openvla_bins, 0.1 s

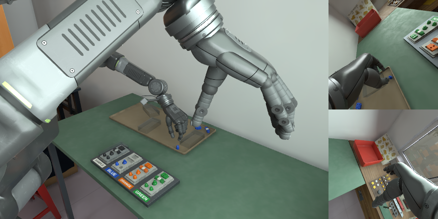R 107 17 381, 3 90 44, 99 4 -14, 96, tips 15 -12 123, 21 106 124, 4 106 125, -13 107 122, -28 104 102. L 50 114 1092, 6 91 41, -71 -25 66, 10, tips 15 -29 125, 15 -65 126, 7 -43 74, -10 -41 66, -22 -39 60. Base. Camera 661, -3 -89 -45

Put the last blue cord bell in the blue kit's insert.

128 128 128 128 128 128 255 128 128 128 128 128 128 128 128 128 128 128 128 128 128 128 128 131 130 128 128 128 28 128 128 128 128 128 128 128 128 128 128 128 128 128 128 128 128 128 128
